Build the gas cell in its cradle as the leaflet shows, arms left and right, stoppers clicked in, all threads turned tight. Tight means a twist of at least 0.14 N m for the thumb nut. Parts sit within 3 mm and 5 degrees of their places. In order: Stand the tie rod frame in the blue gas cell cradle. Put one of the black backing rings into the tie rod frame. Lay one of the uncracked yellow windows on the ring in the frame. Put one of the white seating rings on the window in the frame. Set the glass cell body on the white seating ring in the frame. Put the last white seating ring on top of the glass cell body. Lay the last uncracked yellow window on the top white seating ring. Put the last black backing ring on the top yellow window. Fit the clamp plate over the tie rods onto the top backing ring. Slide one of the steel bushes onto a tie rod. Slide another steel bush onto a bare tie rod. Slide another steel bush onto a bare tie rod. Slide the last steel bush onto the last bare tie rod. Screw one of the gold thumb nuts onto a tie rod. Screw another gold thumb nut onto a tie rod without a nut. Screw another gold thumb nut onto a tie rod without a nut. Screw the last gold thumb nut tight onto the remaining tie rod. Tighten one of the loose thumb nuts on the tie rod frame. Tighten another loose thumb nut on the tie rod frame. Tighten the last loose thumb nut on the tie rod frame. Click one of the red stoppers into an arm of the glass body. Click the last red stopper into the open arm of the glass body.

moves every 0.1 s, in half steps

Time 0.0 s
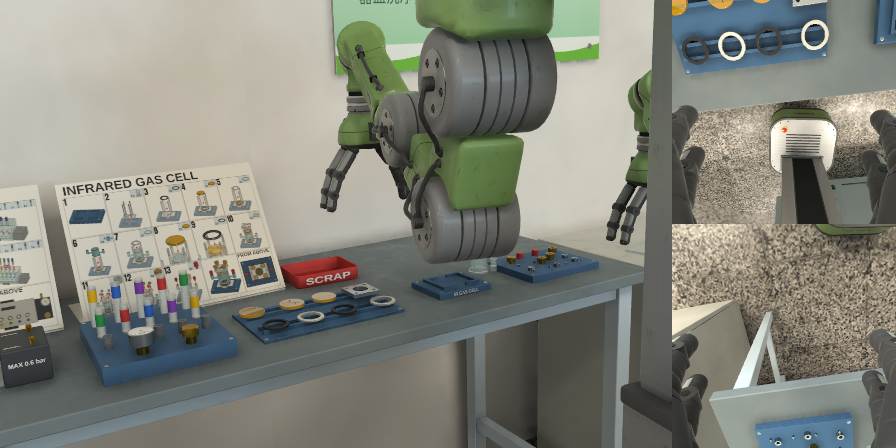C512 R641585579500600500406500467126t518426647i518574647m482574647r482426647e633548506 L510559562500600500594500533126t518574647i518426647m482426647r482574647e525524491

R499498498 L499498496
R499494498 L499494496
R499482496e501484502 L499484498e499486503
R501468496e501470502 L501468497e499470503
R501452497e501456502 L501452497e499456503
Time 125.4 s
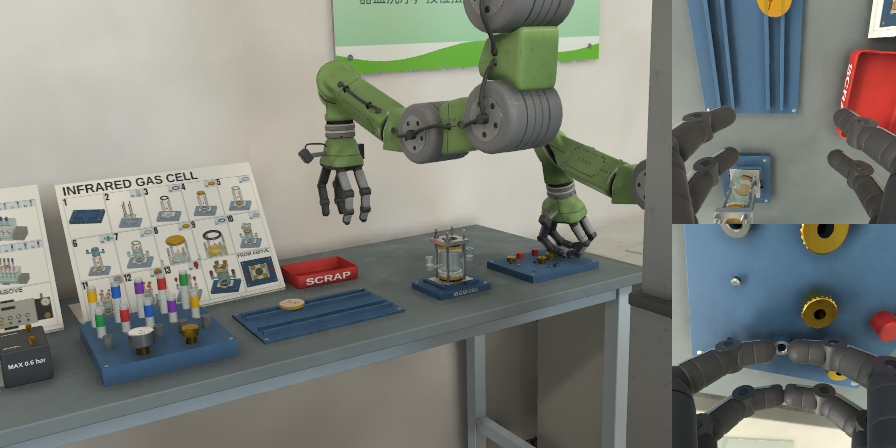C512 R625613649519596520429500570007t519488630i518510630m482506630r482493629e642561566 L499574607500600500455500589074t519545646i518455647m482455646r482545646e538530542

Ri500494497r500504498
Ri500493496m500496498r500504498
hold
R500490500
R497478497
R483460489i500494497m500497498
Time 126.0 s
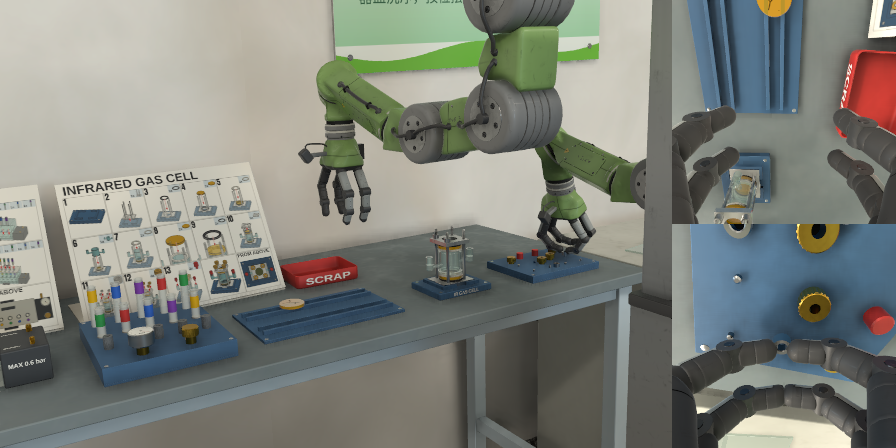C512 R625611649519596520429500570006t519488631i518510631m482506630r482494629e642560566 L499574607500600500455500589074t519545646i518455647m482455646r482545646e538530542

R467450478t499502498i500496498m500499499r500502499
R444448467t499502499r500501500
R426454458i500495498m500498499r500502499
R418458453t500503499
R415458451t500504498i500494497m500496498r500503498
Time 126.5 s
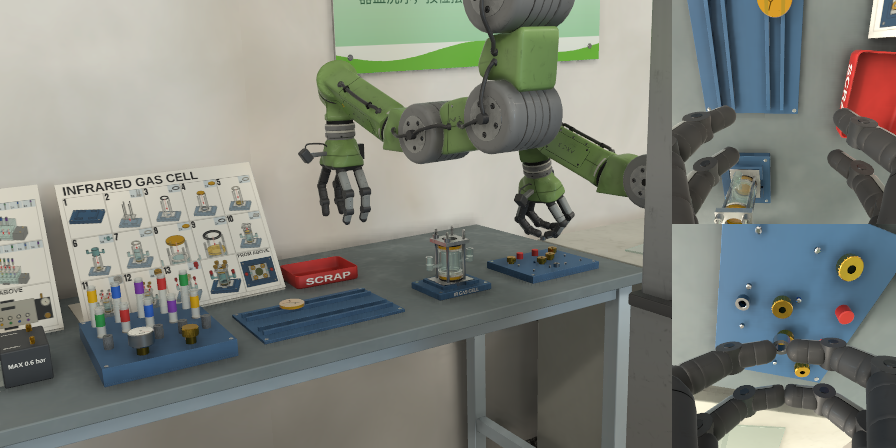C512 R608598640519596520429499570006t518488631i518510631m482506630r482493629e639558565 L499574607500600500455500589074t519545646i518455647m482455646r482545646e538530542

R415456451r500504498
R416456453t500505497i500493496m500495498
R416458453498498501500
R415458451r500504498
R417458451
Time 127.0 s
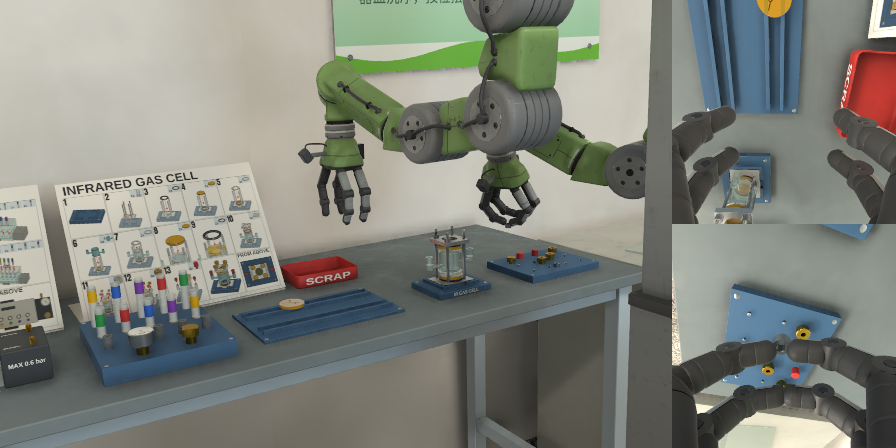C512 R586588627519596520428500570006t518488631i518510631m482506630r482494629e630554566 L499574607500600500455500589074t519545646i518455647m482455646r482545646e538530542

R415460451
R413470452t501504497i499494497m500497498r500503498
R415480451i499495497m500498498
R425488456t500503498i499496498m500498499r500502499
R439492464t500504498i499495497r500503499
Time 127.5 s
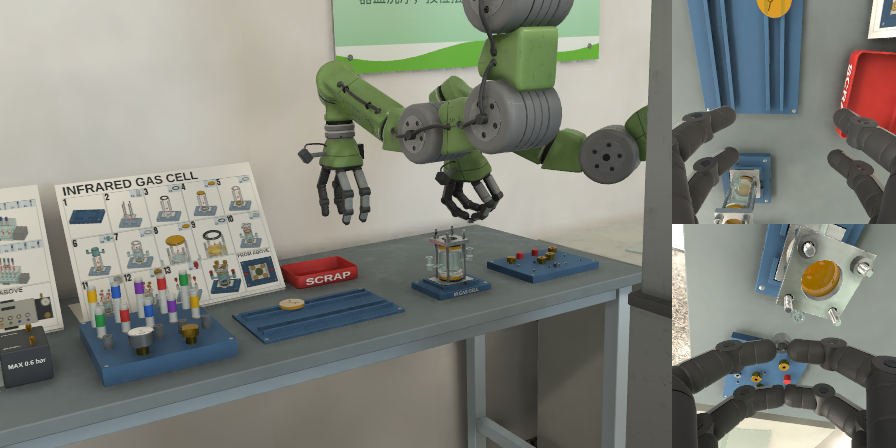C512 R565582616520596520428500570006t519488631i518510631m482506630r482493629e618546567 L498574607500600500455500589074t519545646i518455647m482455646r482545646e538530542

R467494478t500503498i499495497r500502499
R490496491i499496498m500498499
Ri499496498m500499499r500501499
Ri499496498
Ri499496498
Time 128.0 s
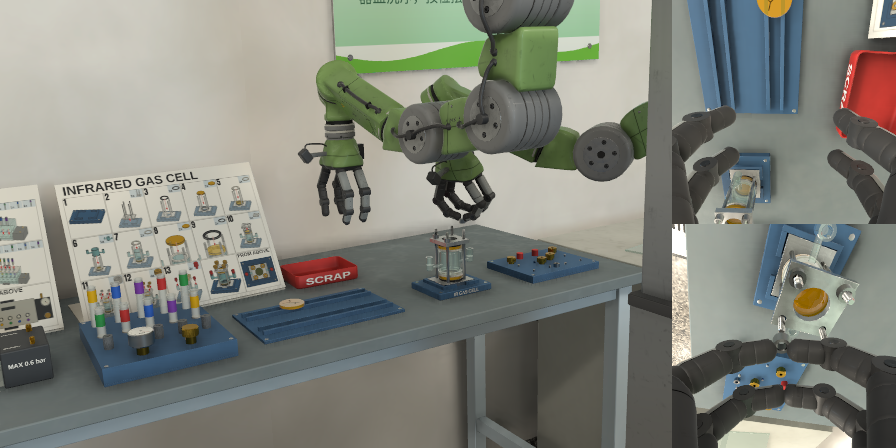C512 R562582614519596520428500570006t519488631i518510631m482507630r482493629e615545567 L499574607500600500455500589074t519545646i518455647m482455646r482545646e538530542

hold
R504502501500498500500
R505508502
R508514504
R507516502e503506501
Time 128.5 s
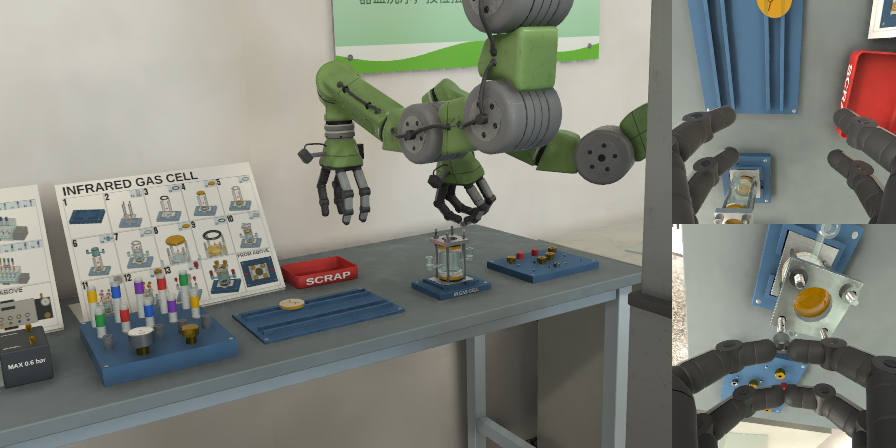C512 R562584615519596520428500569006t519488631i518510631m482507630r482493629e615546567 L498574607500600500455500589074t519545646i518455647m482455646r482545646e538530542

R506518500e502504499
R504522499e502506499
R504524499e502508499
R504520499e504506499
R504514499e502502499
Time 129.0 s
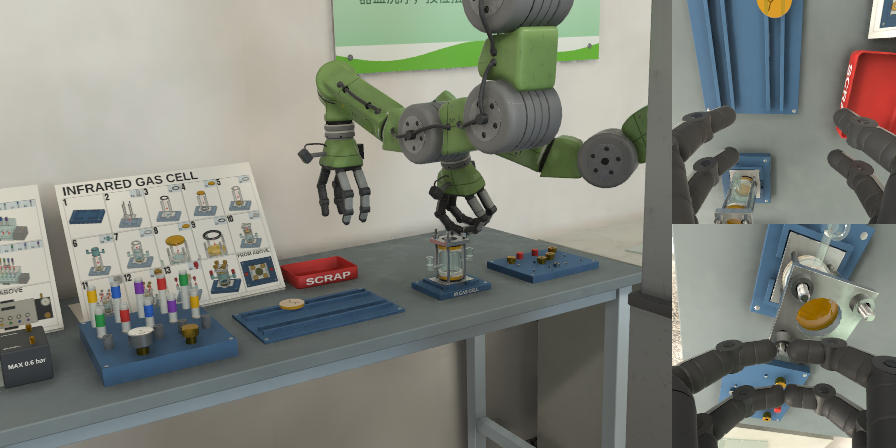C512 R563589615519596520428500569006t519488630i518510631m482507630r482493629e616548567 L498574607500600500455500589074t519545646i518455647m482455646r482545646e538530542

R502508499
R502502499
Rt500502499i499496497
hold
Rt500501500i500498499r500501500
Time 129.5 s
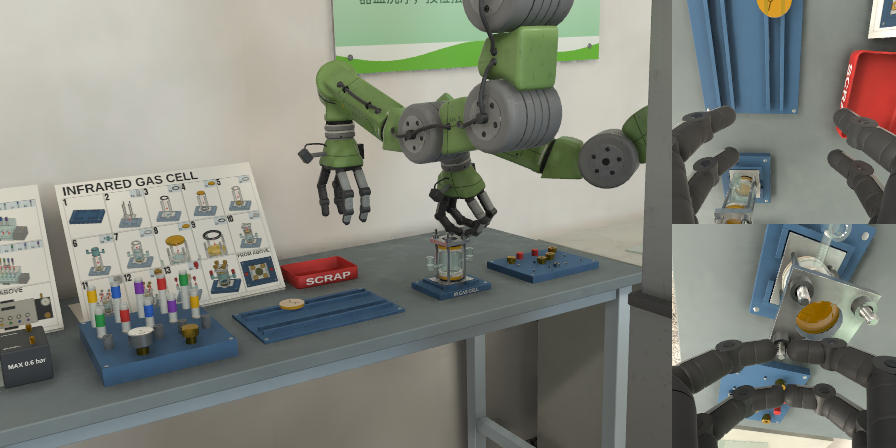C512 R563590615519596520428500569006t519488631i518510631m482507630r482493629e617548566 L498574607500600500455500589074t519545646i518455647m482455646r482545646e538530542

Rt500501500i500500501m500499500r500501500
R504500499t500499500i500501501m500501500r500499500
Rt500498500i500502500m500502500r500498500
R502498499t500497500i500503500m500503500r500497500
R502494499t500496500i500504500m500503500r500497500
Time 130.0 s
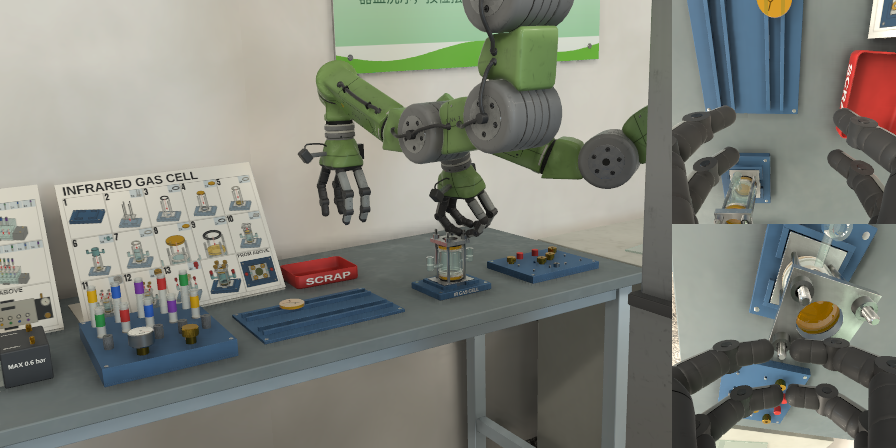C512 R563590615519596520428500569011t519486631i518512631m482509630r482491630e617548566 L498574607500600500455500589074t519545646i518455647m482455646r482545646e538530542

R504480501t500494500i500507500m500510501r500491501
R511458500t500496500r500491501
R530454508500496500500
R564476520500490500500
R588504528499488498500m500502500
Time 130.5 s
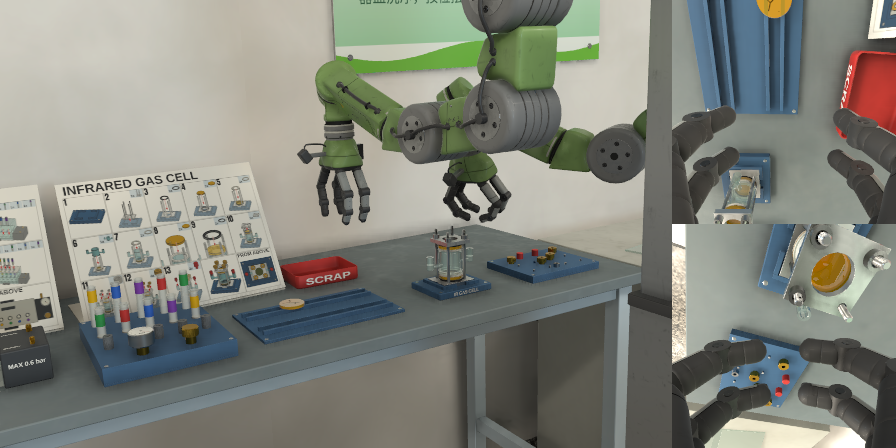C512 R571583618518596521424500566022t519481631i518519631m482518631r482482631e621546566 L498574607500600500455500589074t519545646i518455647m482455646r482545646e538530542

R598524531499486498500
R596538532500486500500
R592550532500486500500
R588554528501486497500
R586556527501486497500
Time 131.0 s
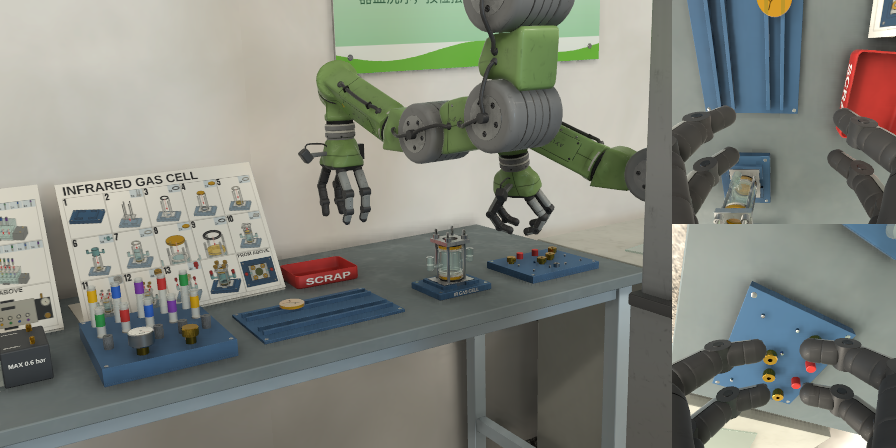C512 R595595626515596522417500555022t519481631i518519631m482519631r482481631e637555561 L499574607500600500455500589074t519545646i518455647m482455646r482545646e538530542

R586556527502486499500
R588558528502486499500
R579554525502486499500
R564550520502488499500
R540534511502492499500
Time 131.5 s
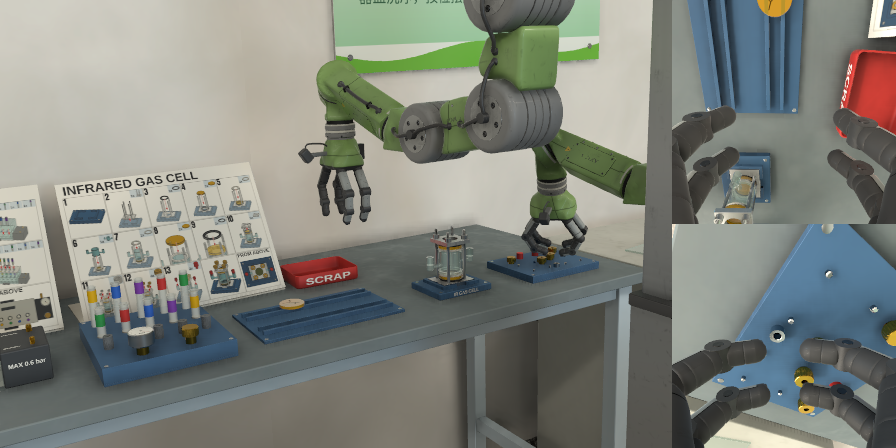C512 R614609633513596524411500545022t519481631i518519631m482519631r482481631e646559554 L499574607500600500455500589074t519545646i518455647m482455646r482545646e538530542

R518516504
hold
R499500498500500500500
R499498498
hold
R502500499500496500500
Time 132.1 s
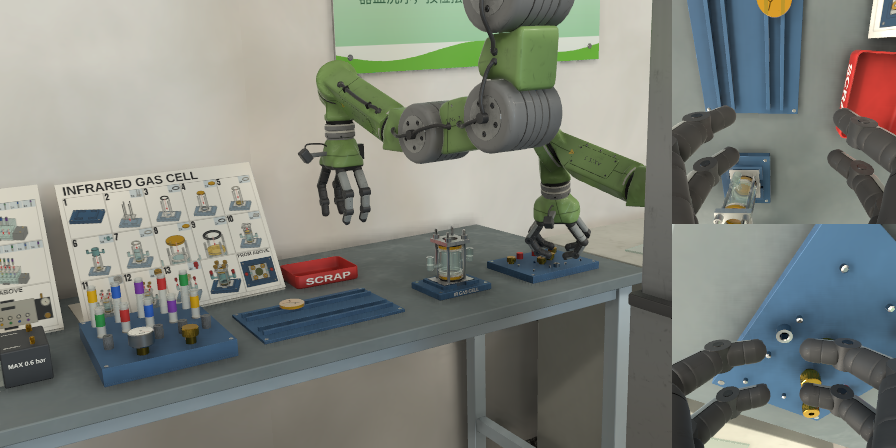C512 R615610634512596525410500544022t519481631i518519631m482519631r482481631e647560553 L499574607500600500455500589074t519545646i518455647m482455646r482545646e538530542

R500502500500486500500
R498504501500478500500
R496504501500476500500
R498502501500482500500
hold
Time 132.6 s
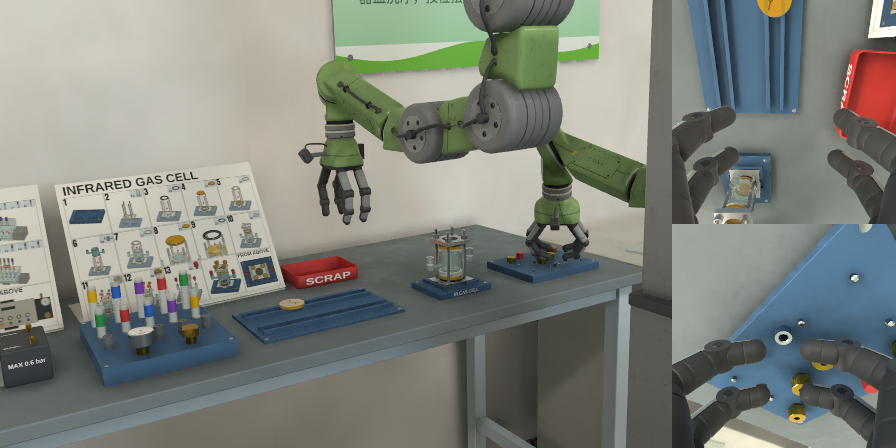C512 R614611634509596526405501530022t519481631i518519631m482519631r482481631e647560552 L499574607500600500455500589074t519545646i518455647m482455646r482545646e538530542

hold
R500506500t500504500i500496500m500497500r500503500
R499512498t500506500i500494500m500495500r500505500
R501514497m500495500r500505500
R501510497t500504500i500494499m500495500r500505500
